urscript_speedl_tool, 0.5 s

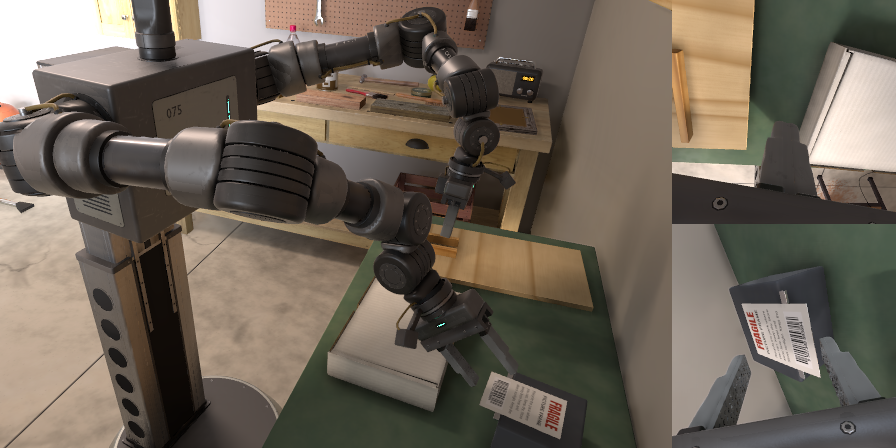R 253 552 523, 65 67 -37, -58 74 33, 62. L 250 514 868, -14 99 -9, -37 -14 -92, 0. Base. Camera 1525, 2 50 86, 100 -4 0

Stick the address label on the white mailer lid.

speedl(in_tool([0.001, 0.000, 0.035, 0.00, 0.00, 0.00]), a=5) # right
rq_move(111) # right
speedl(in_tool([-0.001, -0.001, 0.000, 0.00, 0.00, 0.00]), a=5) # left
rq_move(255) # left
set_base([0.000, 0.000, 0.000])
